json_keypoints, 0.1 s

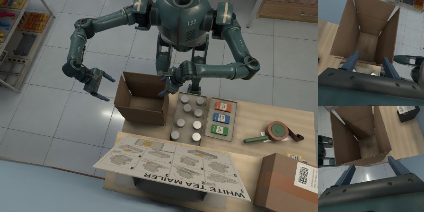R 515 -281 308, -1 56 -83, 100 0 -1, 96. L 459 -26 310, 3 -54 -84, -100 -4 -1, 68. Base. Camera 894 111 1228, -34 -14 -93, -20 98 -7
{"right": {"points": [515.9, -347.5, 408.0, 457.3, -280.7, 308.8, 573.1, -280.9, 307.8]}, "left": {"points": [455.5, 39.1, 410.4, 414.6, -27.8, 309.3, 503.0, -24.2, 309.9]}, "base": [0.0, 0.0, 0.000]}

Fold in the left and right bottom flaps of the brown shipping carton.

{"right": {"points": [494.8, -371.9, 388.2, 435.3, -303.2, 290.3, 552.6, -303.3, 289.3]}, "left": {"points": [475.0, 98.1, 390.0, 420.6, 27.4, 291.0, 536.4, 33.7, 290.8]}, "base": [0.0, 0.2, 0.000]}
